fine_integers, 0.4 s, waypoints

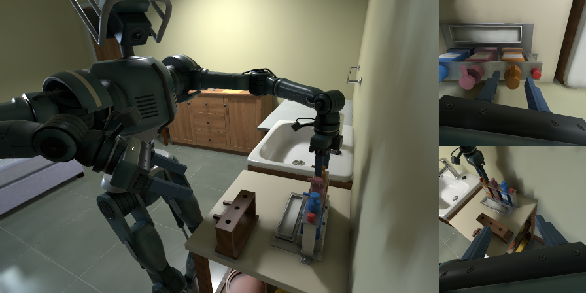R 379 -252 308, 61 54 -57, 67 -75 0, 80. L 601 141 160, 1 0 -100, 23 97 0, 46. Base. Camera 635 -543 546, -45 79 -42, 88 46 -8
37886,-25233,30814,-23631,-9002,-12298,8024,60125,14144,16044,3627,31108,-30,4589,0,0,0

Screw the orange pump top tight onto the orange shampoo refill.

37890,-25210,30843,-23630,-9003,-12300,8024,60110,14170,18450,-1278,31337,-9,4589,-4,0,-2
